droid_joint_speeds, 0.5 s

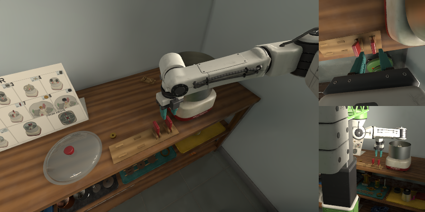R joints 68 86 -108 124 76 -78 -110, 756 -108 942, 0 0 -100, -19 -98 0, 40. Torso joints 483. Base. Camera 503 146 1401, 51 -41 -75, -63 -78 0

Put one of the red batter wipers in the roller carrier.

[0.01, -0.10, -0.12, -0.08, -0.14, 0.06, -0.04, 0.58, 0.000, 0.000, 0.000, 0.000]
